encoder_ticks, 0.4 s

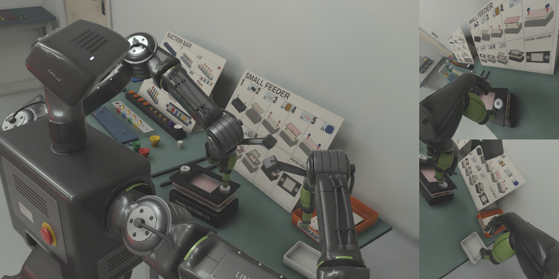R joints 137 91 -118 126 93 -69 12, 381 -328 966, 1 0 -100, 91 43 1, 40, tips 15 19 124, 24 74 125, 6 74 125, -10 40 66, -21 40 59. L joints 120 -12 -105 94 93 -99 139, 396 -83 942, 5 4 -100, -76 -65 -6, 40, tips 15 -20 124, 23 -74 125, 6 -75 125, -10 -40 66, -21 -40 59. Torso joints 320. Base. Camera -315 -624 1563, 66 56 -50, 67 -74 5
3602,3085,709,3487,3105,1263,2187,40,15,19,124,24,74,125,6,74,125,-10,40,66,-21,40,59,3413,1911,850,3113,3104,917,3632,40,15,-20,124,23,-74,125,6,-75,125,-10,-40,66,-21,-40,59,320,0,0,2048

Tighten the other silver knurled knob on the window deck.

3603,3085,710,3486,3108,1261,2186,40,15,19,124,24,74,125,6,73,125,-10,40,66,-21,40,59,3388,1907,853,3114,3082,908,3641,39,15,-20,124,24,-73,125,6,-74,125,-10,-40,66,-21,-40,59,319,0,0,2048
